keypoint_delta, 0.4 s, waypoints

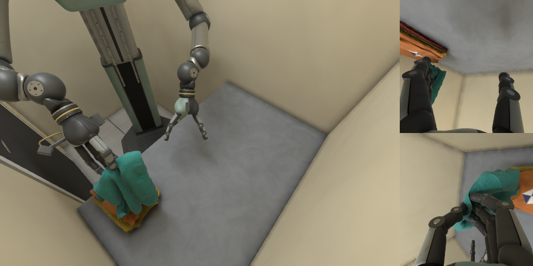R -239 454 214, 54 65 -53, -64 73 24, 0, tips 0 -5 144, 23 15 144, 0 12 151, -23 1 144. L -64 614 416, -5 74 -67, 99 12 6, 126, tips 0 76 145, 23 -74 147, 0 -74 147, -23 -74 147. Base. Camera 785, -1 82 57, 100 2 0

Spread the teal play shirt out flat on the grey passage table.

R503481502498501499498501499t500513493i500500500m500481492r500499499 L500500500t500500500i500501500m500500500r500501500
